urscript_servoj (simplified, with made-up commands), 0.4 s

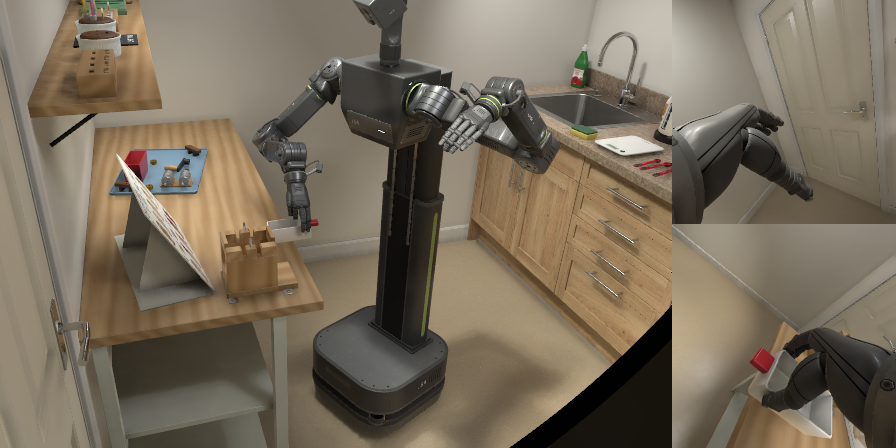R joints 46 19 -65 106 45 -68 13, 444 72 101, -1 3 -100, 51 86 2, 54, tips 13 5 105, 20 72 105, 5 72 105, -8 35 47, -18 35 42. L joints 132 114 -89 118 84 -66 37, 390 502 451, 57 -25 -79, -79 -45 -42, 81, tips 13 10 103, 18 -89 104, 3 -90 105, -11 -90 102, -24 -88 86. Torso joints 809. Base. Camera 1423 1278 924, -60 -65 -47, -75 67 2
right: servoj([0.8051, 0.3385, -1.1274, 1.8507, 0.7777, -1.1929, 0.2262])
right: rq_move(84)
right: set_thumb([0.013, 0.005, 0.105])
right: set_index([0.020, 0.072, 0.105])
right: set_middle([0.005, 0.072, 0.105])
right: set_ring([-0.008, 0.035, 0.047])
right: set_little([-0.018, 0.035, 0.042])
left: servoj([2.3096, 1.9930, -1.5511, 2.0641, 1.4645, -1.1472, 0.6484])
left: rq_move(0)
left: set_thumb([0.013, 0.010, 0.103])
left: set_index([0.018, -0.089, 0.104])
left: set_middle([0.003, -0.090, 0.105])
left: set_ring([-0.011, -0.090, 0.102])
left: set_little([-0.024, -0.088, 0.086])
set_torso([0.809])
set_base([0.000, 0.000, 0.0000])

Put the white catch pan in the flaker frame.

right: servoj([0.9014, -0.0018, -1.1987, 1.3495, 0.8152, -1.0673, 0.0269])
right: rq_move(131)
right: set_thumb([0.014, 0.037, 0.099])
right: set_index([0.019, 0.056, 0.103])
right: set_middle([0.004, 0.056, 0.102])
left: servoj([2.3099, 1.9938, -1.5504, 2.0674, 1.4644, -1.1476, 0.6506])
set_base([0.000, 0.000, -0.0002])
